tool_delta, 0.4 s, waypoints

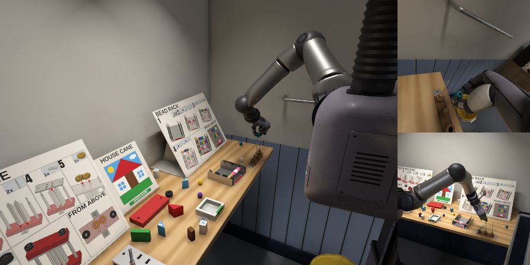R 259 391 969, -4 93 37, 100 0 9, 5, tips 14 26 105, 14 50 105, 6 38 53, -8 36 46. Base. Camera 522, -1 36 93, 100 2 0

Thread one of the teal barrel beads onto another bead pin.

R480501551500500500495t501512497i502489496m500500500r500500500 B500500500
